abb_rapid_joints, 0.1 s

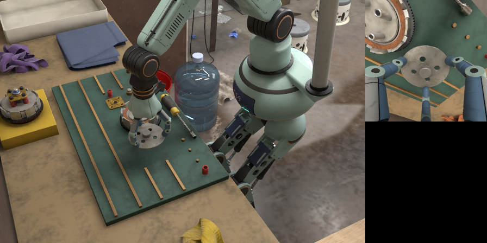R joints -16 28 93 -3 50 -75, 490 150 98, 0 0 -100, -6 100 0, 89, tips 0 -53 147, 45 26 147, -45 26 147. Torso joints 228. Base. Camera 785 989 940, -33 -67 -67, -90 44 0
MoveAbsJ [-16.4,28.0,93.0,-3.4,49.5,-75.1], vmax, fine, tool0;
g_MoveTo 88.5;
Set_thumb [0.0,-52.6,146.7];
Set_index [45.3,25.6,146.9];
Set_middle [-45.4,25.7,146.7];
Set_torso [227.6];
Set_base [0.0,0.0,0.0];

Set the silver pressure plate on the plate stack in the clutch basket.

MoveAbsJ [-13.7,24.2,95.0,-2.7,51.3,-78.3], vmax, fine, tool0;
g_MoveTo 74.0;
Set_thumb [0.0,-39.6,145.6];
Set_index [26.4,15.5,143.7];
Set_middle [-26.4,15.7,143.7];
Set_base [-0.1,0.0,0.0];
